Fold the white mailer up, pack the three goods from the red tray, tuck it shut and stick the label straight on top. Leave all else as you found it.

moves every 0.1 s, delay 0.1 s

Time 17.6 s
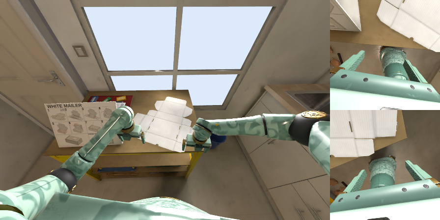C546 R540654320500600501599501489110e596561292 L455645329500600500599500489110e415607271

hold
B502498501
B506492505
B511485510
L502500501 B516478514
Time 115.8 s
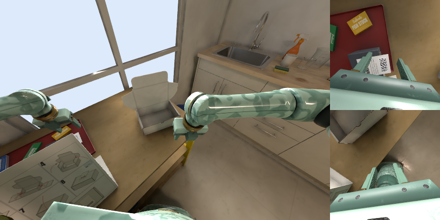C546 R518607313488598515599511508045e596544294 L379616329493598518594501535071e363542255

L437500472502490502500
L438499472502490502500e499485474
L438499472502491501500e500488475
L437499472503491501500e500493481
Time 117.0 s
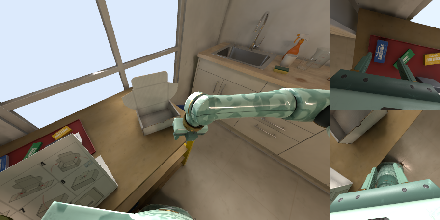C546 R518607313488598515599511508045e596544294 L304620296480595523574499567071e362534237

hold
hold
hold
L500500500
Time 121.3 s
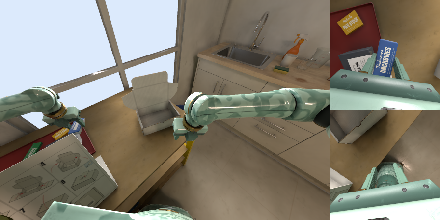C546 R518607313488598515599511508045e596544294 L393616335494598517596501528047e366546262

L525499510e509506519
L509499503e503503506
L501500499500500499500
hold
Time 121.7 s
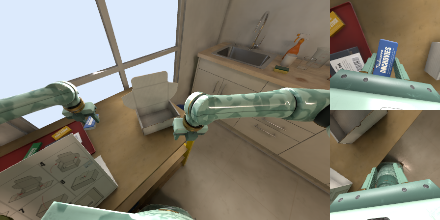C546 R518607313488598515599511508045e596544294 L405616340496599516597500522047e370550271

hold
hold
Le500496501
Le500490503
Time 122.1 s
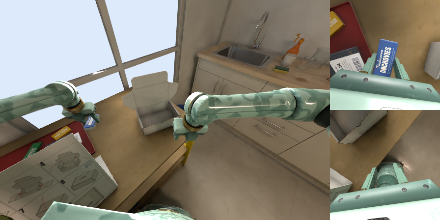C546 R518607313488598515599511508045e596544294 L405616340497599516597500522047e369550271

Le500488503
Le500489502
Le501491503
Le500490502
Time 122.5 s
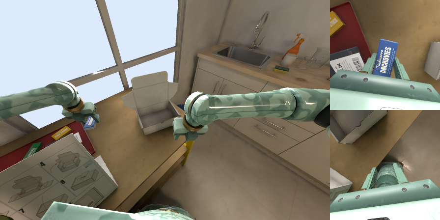C546 R518607313488598515599511508045e596544294 L405616340497599516597500522047e369546272

hold
hold
hold
L503499498
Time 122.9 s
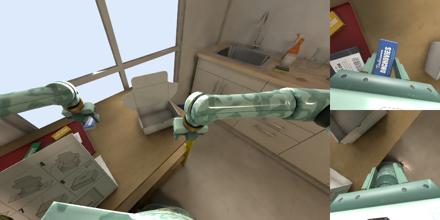C546 R518607313488598515599511508045e596543294 L405616340497599516597500522047e370543272

L516499494
L532500489
L547500484e509498517
L556499480
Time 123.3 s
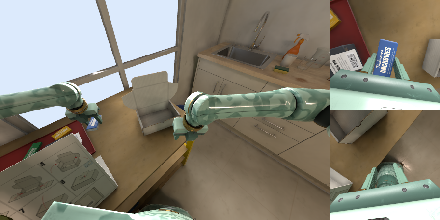C546 R518607313488598515599511508045e596543294 L412616338497599516597500522047e371543274

L559498479
L560500481
L561500490
L562501501500499500500
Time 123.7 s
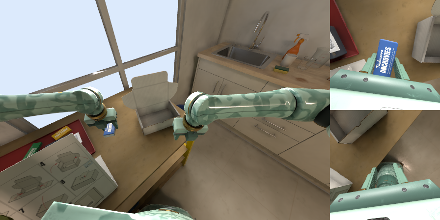C546 R518607313488598515599511508045e596543294 L436616330496599516597500522047e378543286

L558501517502497501500
L554502530504496501500
L549502539505495500500
L545503544505495500500
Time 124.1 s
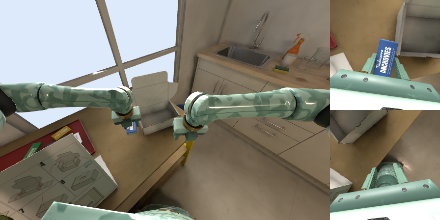C546 R518607313488598515599511508045e596543294 L461617336494598518597501526047e397544304

L543503546505495501500
L543503547505495501500
L543502547505495501500
L543502546505495501500
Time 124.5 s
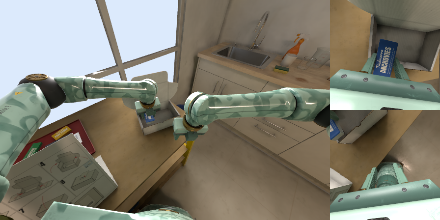C546 R518607313488598515599511508045e596543294 L480618355491597523594501533047e421547313

L537502540505496501500
L529501532505497500500
L515500519
L504500507
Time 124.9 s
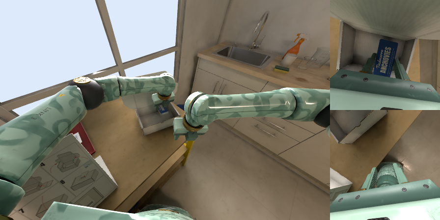C546 R518607313488598515599511508045e595543294 L495619371488595527592501540047e445551315

hold
hold
hold
hold
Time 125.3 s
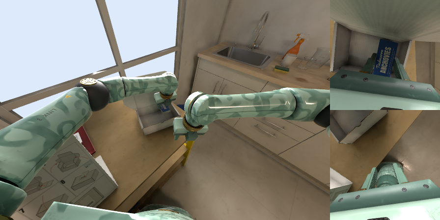C546 R518607313488598515599511508045e596543294 L497620373488595529592500540047e447552315

L499499500
L499498501
hold
hold
hold
